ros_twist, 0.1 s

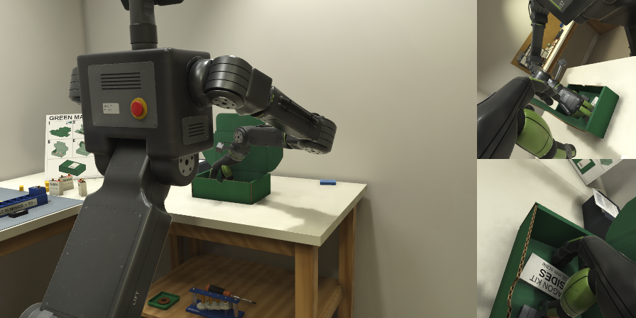R 425 37 818, 1 1 -100, 28 96 2, 60, tips 15 7 124, 24 82 126, 6 82 126, -10 40 65, -21 38 57. L 495 206 1027, -2 -41 -91, 59 73 -34, 73, tips 14 -3 125, 24 -90 126, 7 -90 126, -10 -40 66, -22 -39 59. Base. Camera -774 -676 1184, 87 47 -18, 47 -88 -3

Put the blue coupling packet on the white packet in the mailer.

right_twist: {linear: {x: -0.001, y: -0.001, z: 0.061}, angular: {x: 0.00, y: 0.00, z: 0.00}}
right_gripper: {position: 0.059}
right_thumb: {thumb_x: 0.000, thumb_y: 0.000, thumb_z: 0.000}
right_index: {index_x: 0.000, index_y: 0.000, index_z: 0.000}
right_middle: {middle_x: 0.000, middle_y: 0.000, middle_z: 0.000}
right_ring: {ring_x: 0.001, ring_y: -0.001, ring_z: 0.013}
right_little: {little_x: 0.000, little_y: 0.000, little_z: 0.000}
left_twist: {linear: {x: 0.000, y: 0.000, z: 0.000}, angular: {x: 0.00, y: 0.00, z: 0.00}}
left_gripper: {position: 0.073}
left_thumb: {thumb_x: 0.000, thumb_y: 0.000, thumb_z: 0.000}
left_index: {index_x: 0.000, index_y: 0.000, index_z: 0.000}
left_middle: {middle_x: 0.000, middle_y: 0.000, middle_z: 0.000}
left_ring: {ring_x: 0.000, ring_y: 0.000, ring_z: 0.000}
left_little: {little_x: 0.000, little_y: 0.000, little_z: 0.000}
cmd_vel: {linear: {x: 0.000, y: 0.000}, angular: {z: 0.00}}
